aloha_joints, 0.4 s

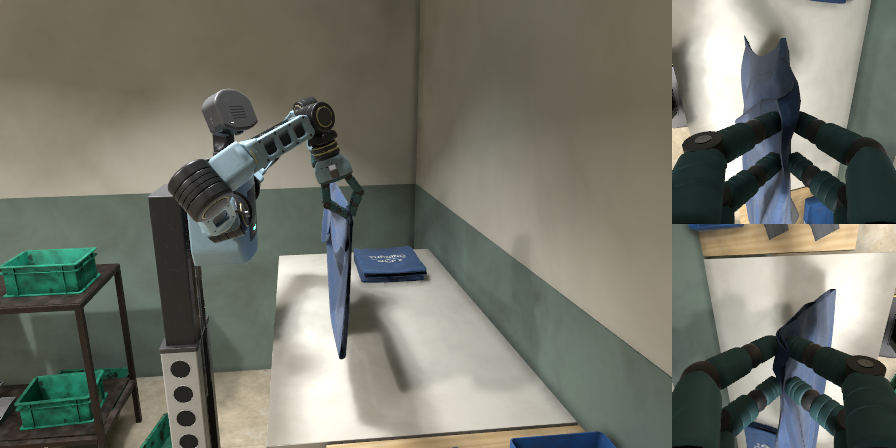R joints 14 113 26 121 -59 95 38, 363 -314 526, 31 0 -95, -95 0 -31, 1, tips 19 -10 129, 19 7 128, -19 8 128, -19 -8 129. L joints 132 72 -85 122 -68 109 55, 363 273 527, 31 -1 -95, 95 1 31, 1, tips 19 10 129, 19 -7 128, -19 -8 129, -19 9 129. Torso joints 828. Base. Camera 244 -1409 801, 8 96 -27, 100 -9 -2
[2.311, 1.262, -1.478, 2.134, -1.179, 1.905, 0.953, 0.01, 0.019, 0.010, 0.129, 0.019, -0.007, 0.128, -0.019, -0.008, 0.129, -0.019, 0.009, 0.129, 0.242, 1.980, 0.455, 2.104, -1.030, 1.653, 0.669, 0.01, 0.019, -0.010, 0.129, 0.019, 0.007, 0.128, -0.019, 0.008, 0.128, -0.019, -0.008, 0.129, 0.828, 0.000, 0.000, 0.000]

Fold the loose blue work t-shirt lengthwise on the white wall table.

[2.226, 1.244, -1.522, 2.103, -1.300, 1.808, 0.900, 0.00, 0.019, -0.012, 0.117, 0.019, 0.023, 0.107, -0.019, 0.023, 0.107, -0.019, -0.023, 0.107, 0.105, 2.034, 0.447, 2.066, -1.086, 1.509, 0.639, 0.00, 0.019, 0.011, 0.117, 0.019, -0.022, 0.107, -0.019, -0.022, 0.108, -0.019, 0.022, 0.108, 0.828, 0.000, 0.000, 0.000]
